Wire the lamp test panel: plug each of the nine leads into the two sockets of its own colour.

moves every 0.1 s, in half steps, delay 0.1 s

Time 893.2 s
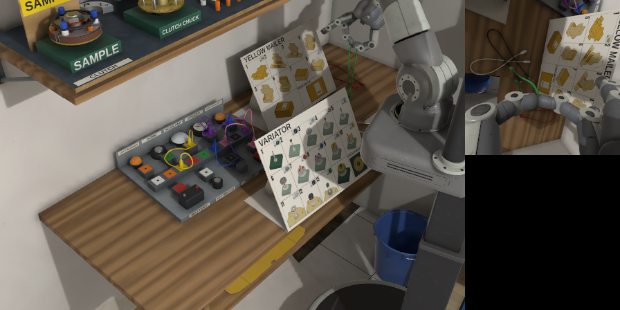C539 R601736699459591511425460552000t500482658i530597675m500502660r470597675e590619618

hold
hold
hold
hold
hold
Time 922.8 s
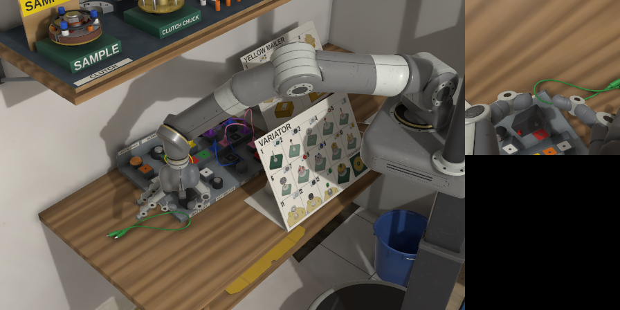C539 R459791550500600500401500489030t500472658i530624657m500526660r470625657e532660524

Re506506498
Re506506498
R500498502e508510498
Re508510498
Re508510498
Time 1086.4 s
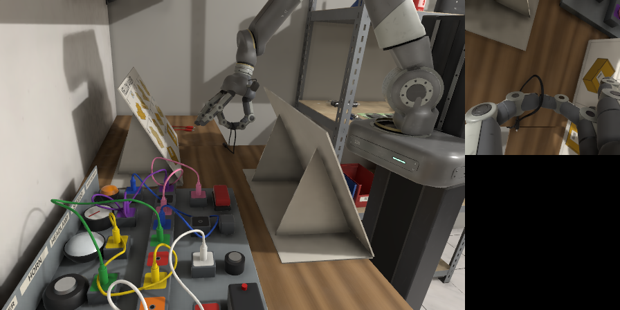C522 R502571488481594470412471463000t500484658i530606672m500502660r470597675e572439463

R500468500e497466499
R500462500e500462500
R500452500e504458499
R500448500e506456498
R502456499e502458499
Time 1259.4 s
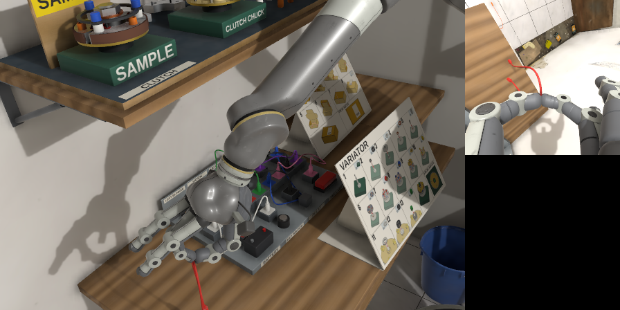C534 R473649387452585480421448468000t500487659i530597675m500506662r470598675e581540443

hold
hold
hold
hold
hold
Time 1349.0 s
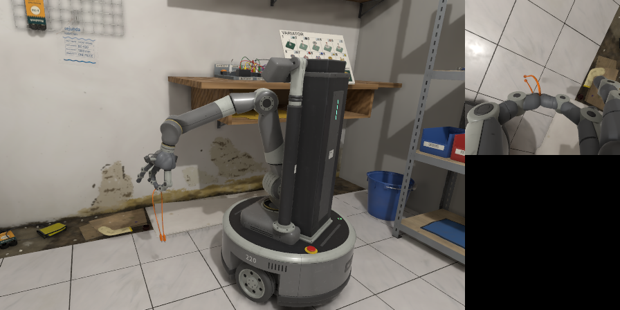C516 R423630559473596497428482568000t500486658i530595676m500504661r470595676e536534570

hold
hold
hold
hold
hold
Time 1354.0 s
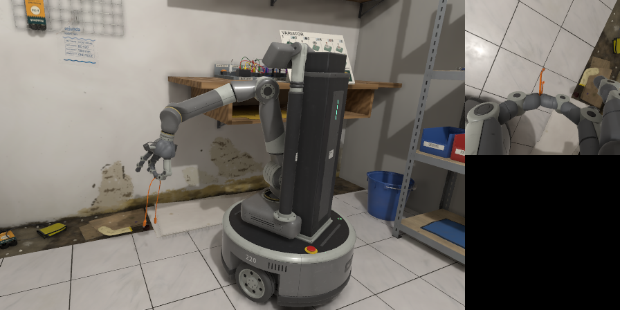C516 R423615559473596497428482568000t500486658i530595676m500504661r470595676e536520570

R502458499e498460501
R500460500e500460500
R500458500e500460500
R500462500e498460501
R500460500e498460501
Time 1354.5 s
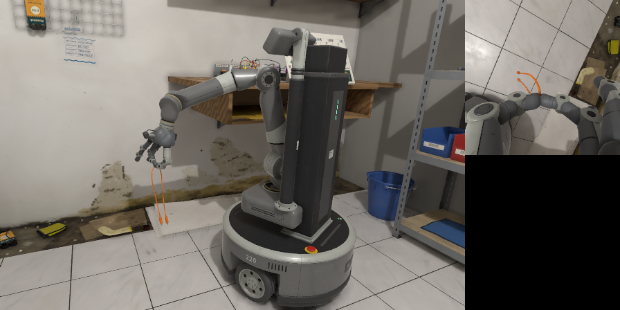C516 R423604559473596497428482568000t500486658i530595676m500504661r470595676e536511570

R501458502e500460500
R501460502e499460498
R500460500e499460498
R499460498e498460501
R500460500e498460501
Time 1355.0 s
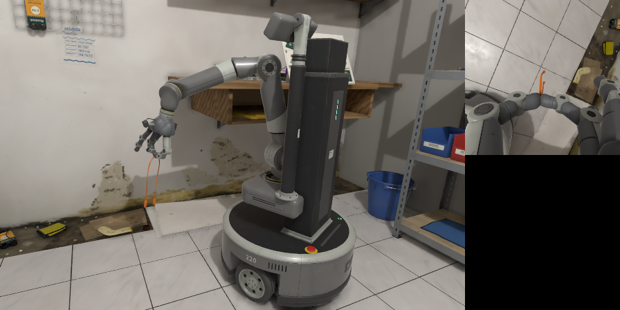C516 R423593559473596497428482568000t500486658i530595676m500504661r470595676e536500570

R500458500e500460500
R502460499e500460500
R500460500e498460501
R500462500e497460499
R501460502e499460498
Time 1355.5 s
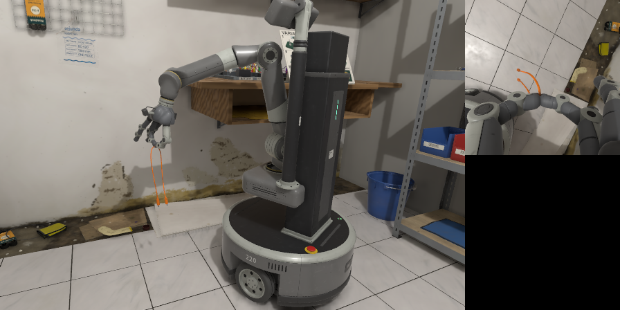C516 R423582559473596497428482568000t500486658i530595676m500504661r470595676e536489570

R500458500e500460500
R500460500e498460501
R500460500e498460501
R502458499e500460500
R500460500e500460500
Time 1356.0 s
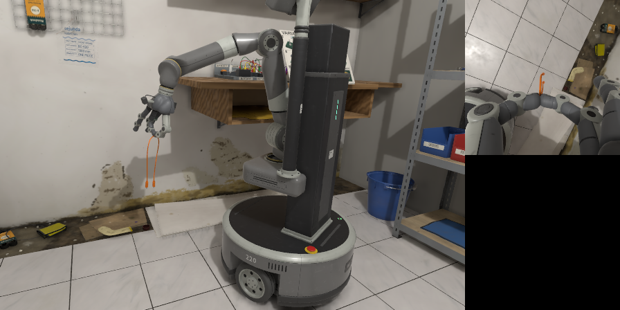C516 R423570559473596497428482568000t500486658i530595676m500504661r470595676e536477570

R500460500e498460501
R500460500e498460501
R501458502e500460500
R501460502e499460498
R500458500e499460498
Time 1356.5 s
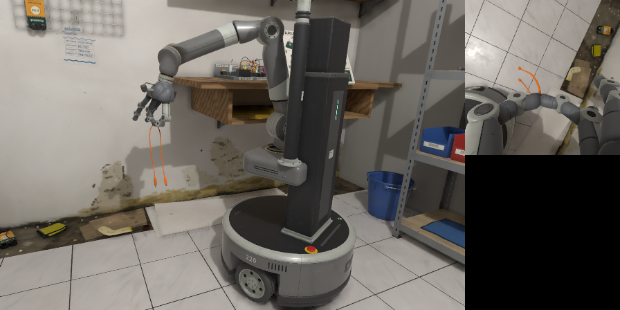C516 R423559559473596497428482568000t500486658i530595676m500504661r470595676e536466570

R499460498e498460501
R500460500e498460501
R500460500e500460500
R502462499e500460500
R500460500e500460500
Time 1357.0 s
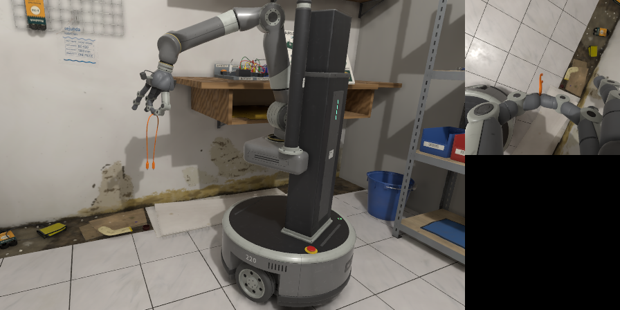C516 R423548559473596497428482568000t500486658i530595676m500504661r470595676e536455570

R500462500e497460499
R500468500e497460499
R500474500e496464500
R501480502e498476501
R501488502e500488500
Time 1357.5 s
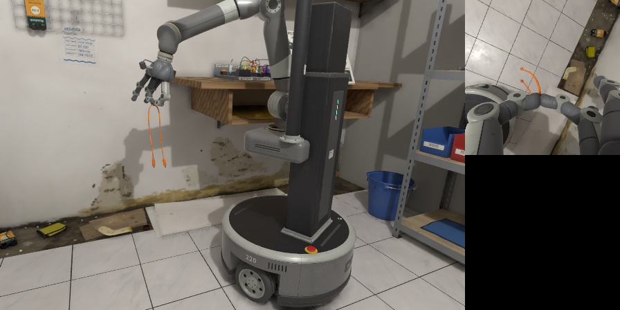C516 R423539559473596497428482568000t500486658i530595676m500504661r470595676e535443570

R500494500
hold
hold
hold
hold
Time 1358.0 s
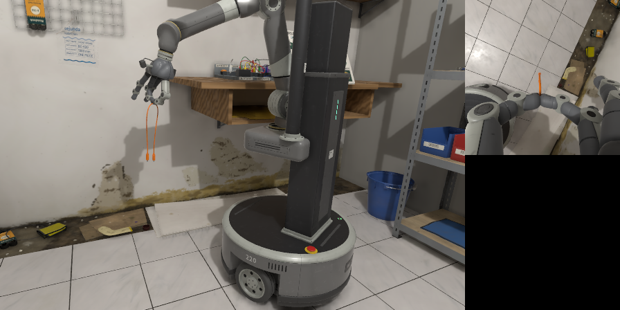C516 R423538559473596497428482568000t500486658i530595676m500504661r470595676e535442570

hold
hold
hold
R500496500
R500492500e500494500
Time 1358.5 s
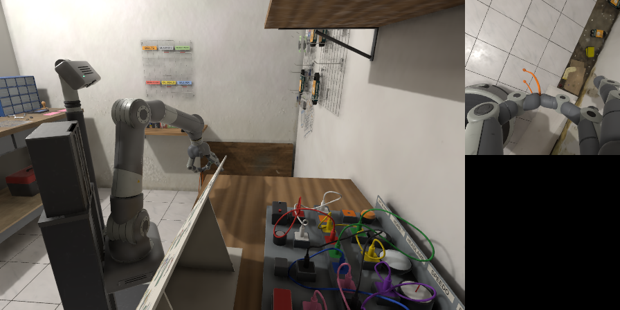C519 R459635574511596525594482528000t500486658i530595676m500504661r470595676e412540471

R500488500e502486501
R500482500e502480501
R501474498e500476500
R501466498e500468500
R500462500e500462500
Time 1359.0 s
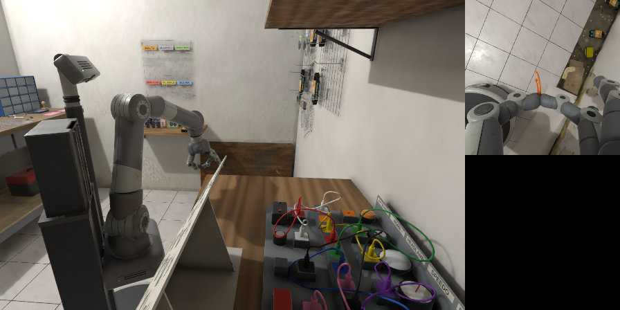C519 R459630574511596525594482528000t500486658i530595676m500504661r470595676e412536471

R500458500e500460500
R498452499e498460499
R500450497e500460497
R500456500e500460500
R500458500e500460503
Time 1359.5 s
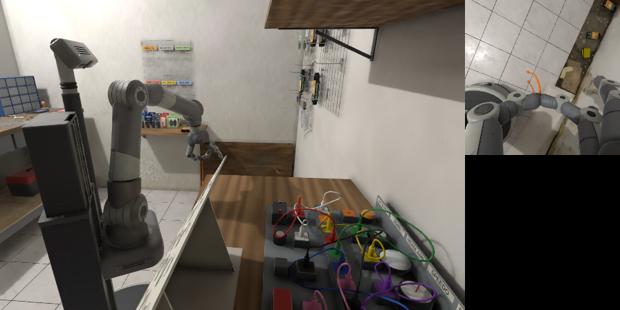C519 R459616574511596525594482528000t500486658i530595676m500504661r470595676e412522470

R500460500e502460501
R500460500e502460501
R500460500e500460503
R500460500e499460502
R500460500e500460500
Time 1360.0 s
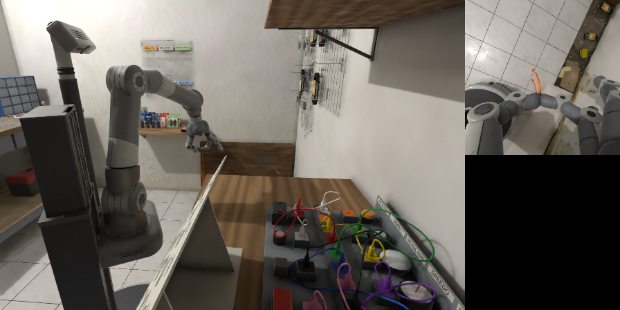C519 R459606574511596525594482528000t500486658i530595676m500504661r470595676e412513470

R500460500e502460501
R500458500e500460500
R498460499e500460500
R498460499e500460500
R500458500e500460500
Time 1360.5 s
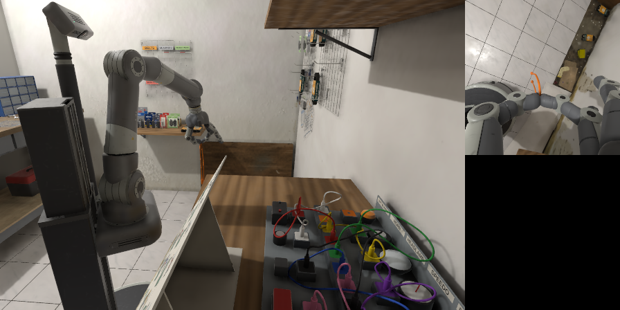C519 R459595574511596525594482528000t500486658i530595676m500504661r470595676e412502470

R500458500e502460501
R500460500e502460501
R501462498e500460503
R501460498e499460502
R500460500e502460501
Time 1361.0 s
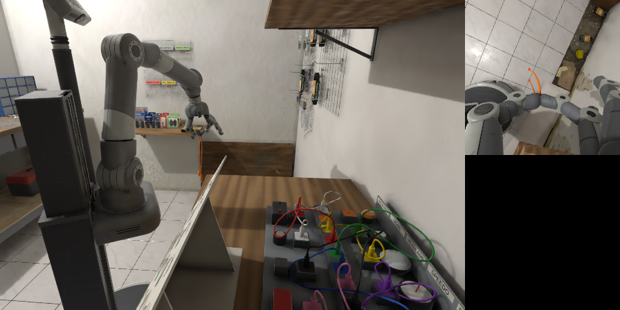C519 R459584574511596525594482528000t500486658i530595676m500504661r470595676e412491470

R500458500e502460501
R500460500e500460500
R500458500e500460500
R500460500e502460501
R500460500e500460500
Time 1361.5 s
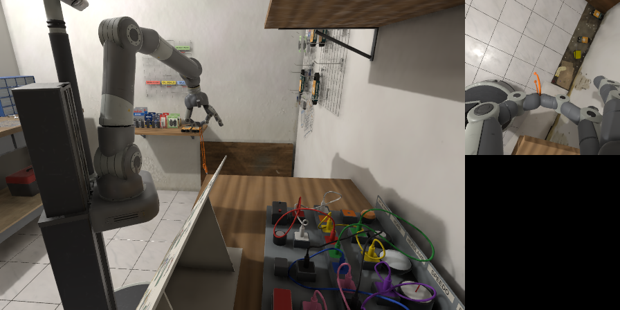C519 R459571574511596525594482528000t500486658i530595676m500504661r470595676e412477470

R501460498e500460500
R501460498e500460500
R498460499e499460502
R498460499e499460502
R500460500e502460501
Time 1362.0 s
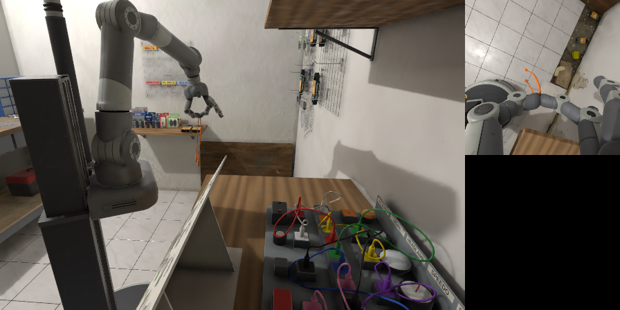C519 R459561574511596525594482528000t500486658i530595676m500504661r470595676e412468471

R500458500e502460501
R500458500e502460501
R500460500e502460501
R500460500e500460503
R501464498e500460503
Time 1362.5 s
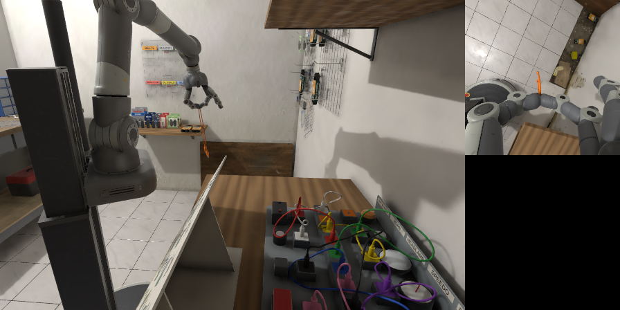C519 R459550574511596525594482528000t500486658i530595676m500504661r470595676e412457470

R500470500e502460504
R500476500e500468503
R500484500e499482502
R498490499e500492500
hold
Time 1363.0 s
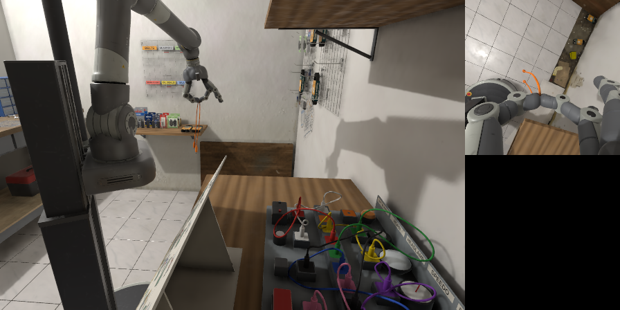C519 R459543574511596525594482528000t500486658i530595676m500504661r470595676e412448471

hold
hold
hold
hold
hold
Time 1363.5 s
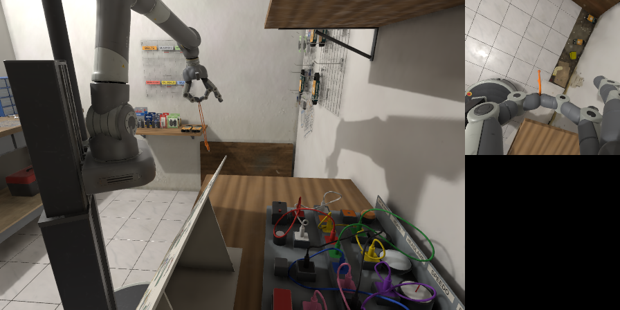C519 R459543574511596525594482528000t500486658i530595676m500504661r470595676e412447471

hold
hold
hold
hold
hold
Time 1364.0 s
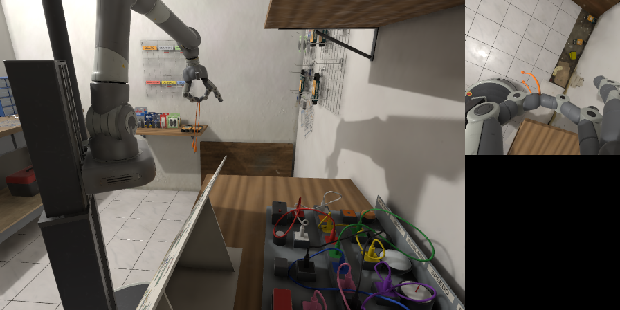C519 R459543574511596525594482528000t500486658i530595676m500504661r470595676e412447471

hold
hold
hold
hold
hold
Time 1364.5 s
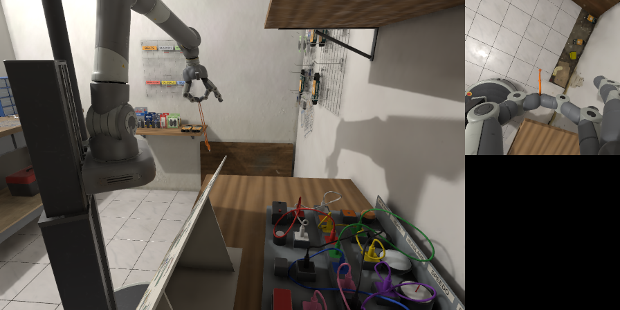C519 R459543574511596525594482528000t500486658i530595676m500504661r470595676e412447471

hold
hold
hold
hold
hold
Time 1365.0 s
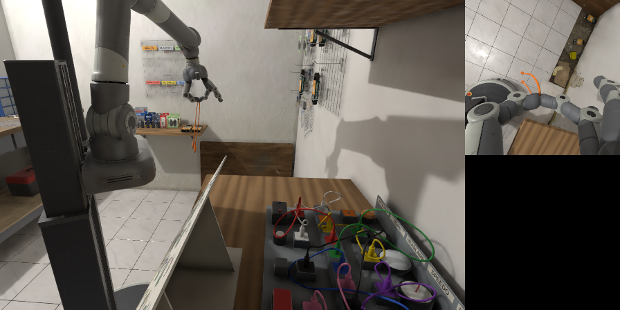C519 R459543574511596525594482528000t500486658i530595676m500504661r470595676e412447471

hold
hold
hold
hold
hold
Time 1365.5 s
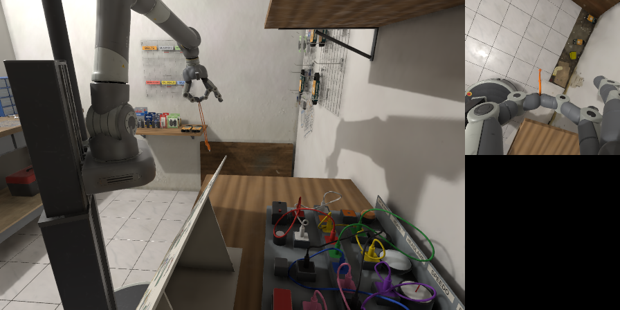C519 R459543574511596525594482528000t500486658i530595676m500504661r470595676e412447471

hold
hold
hold
hold
hold
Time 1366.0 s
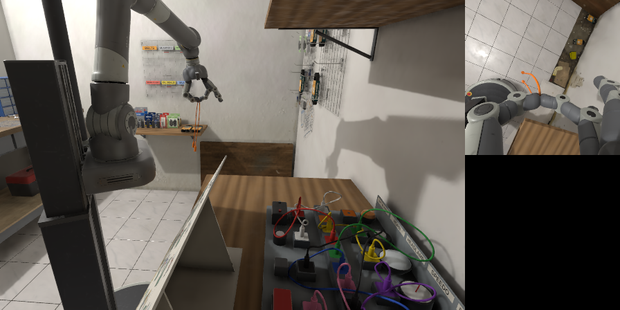C519 R459543574511596525594482528000t500486658i530595676m500504661r470595676e412447471

hold
hold
hold
hold
hold
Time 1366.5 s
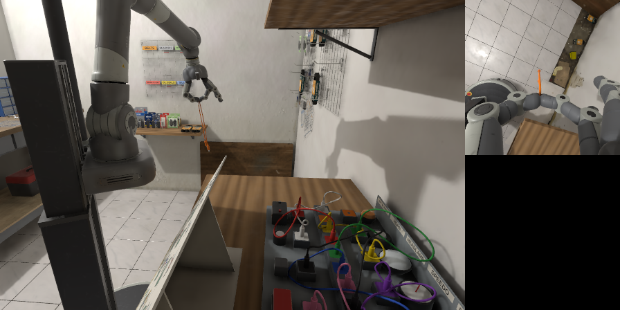C519 R459543574511596525594482528000t500486658i530595676m500504661r470595676e412447471

hold
hold
hold
hold
hold
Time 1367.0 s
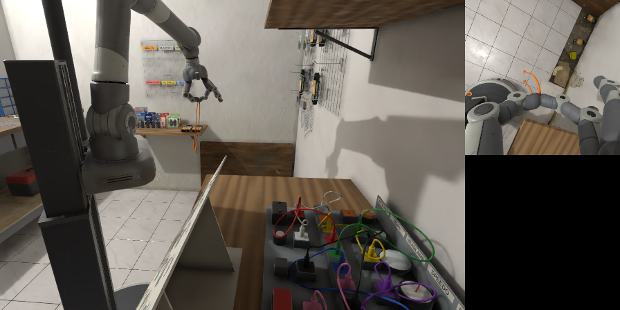C519 R459543574511596525594482528000t500486658i530595676m500504661r470595676e412447471

hold
hold
hold
hold
hold
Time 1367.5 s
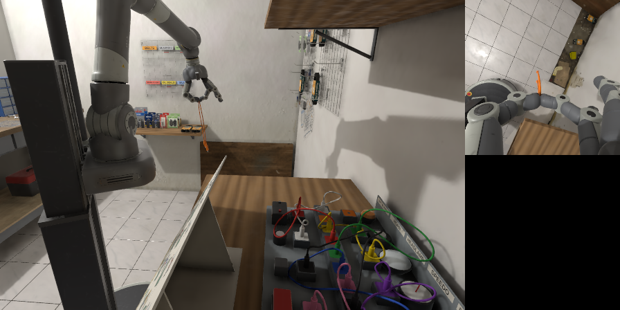C519 R459543574511596525594482528000t500486658i530595676m500504661r470595676e412447471

hold
hold
hold
hold
hold
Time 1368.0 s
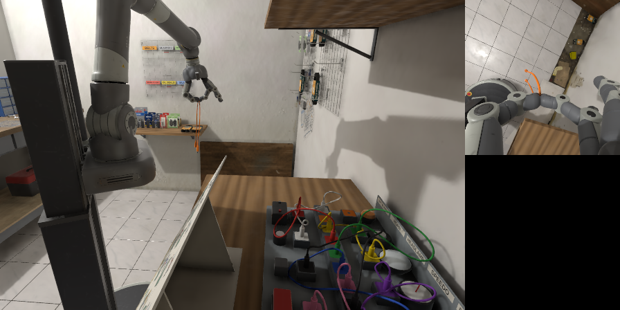C519 R459543574511596525594482528000t500486658i530595676m500504661r470595676e412447471

hold
hold
hold
hold
hold
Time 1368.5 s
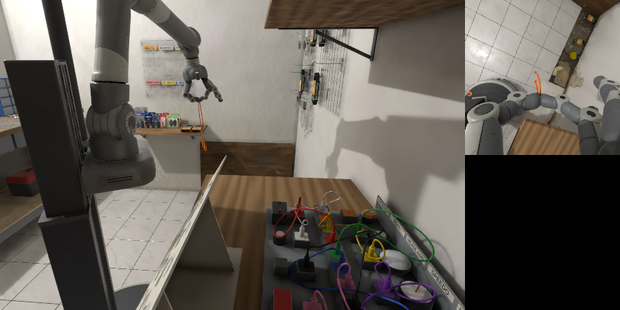C519 R459543574511596525594482528000t500486658i530595676m500504661r470595676e412447471

hold
hold
hold
hold
hold
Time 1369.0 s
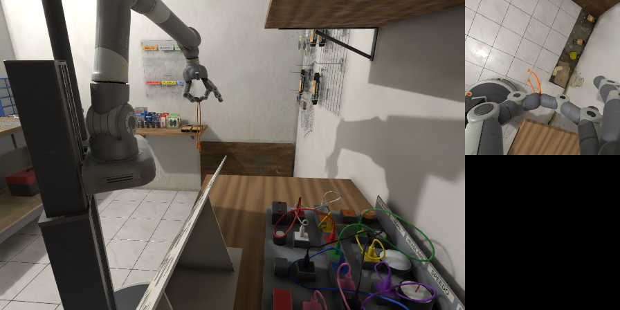C519 R459543574511596525594482528000t500486658i530595676m500504661r470595676e412447471

hold
hold
hold
hold
hold
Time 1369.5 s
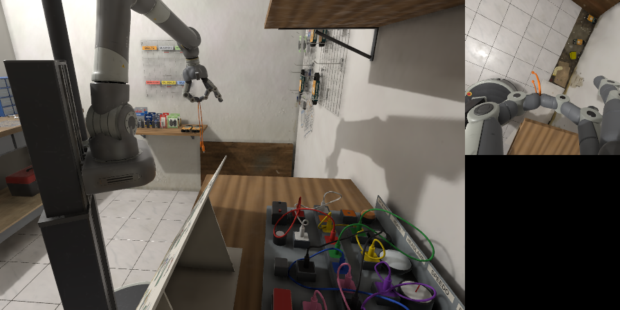C519 R459543574511596525594482528000t500486658i530595676m500504661r470595676e412447471

hold
hold
hold
hold
hold
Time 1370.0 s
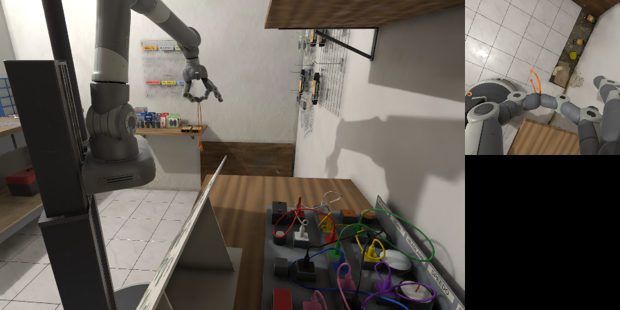C519 R459543574511596525594482528000t500486658i530595676m500504661r470595676e412447471

hold
hold
hold
hold
hold
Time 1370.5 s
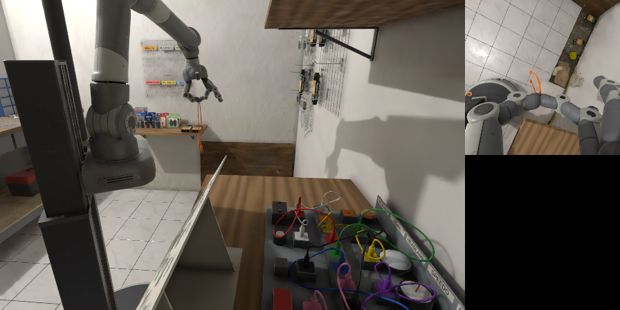C519 R459543574511596525594482528000t500486658i530595676m500504661r470595676e412447471

hold
hold
hold
hold
hold
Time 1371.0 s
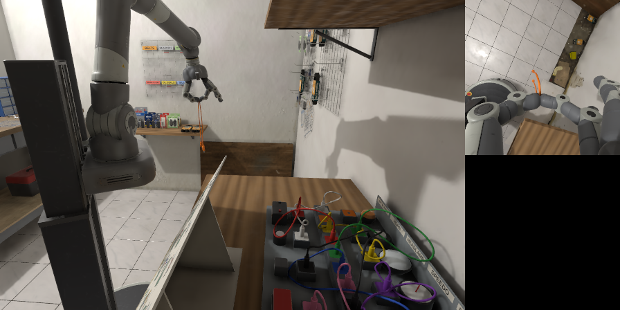C519 R459543574511596525594482528000t500486658i530595676m500504661r470595676e412447471

hold
hold
hold
hold
R511500489498500499500
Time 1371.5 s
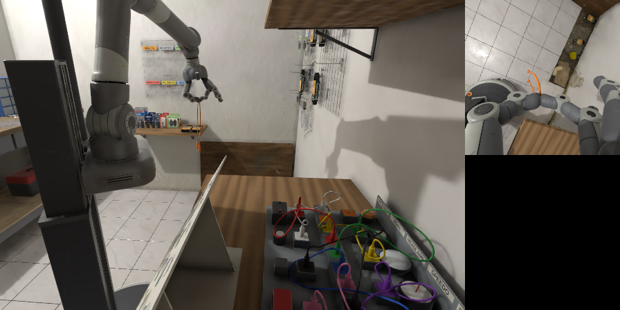C519 R459543574511596525594482528000t500486658i530595676m500504661r470595676e412447471

R524500479496500499500
R535498469494502498500
R538498464495502496500
R540498462495502496500
R541496461492502497500
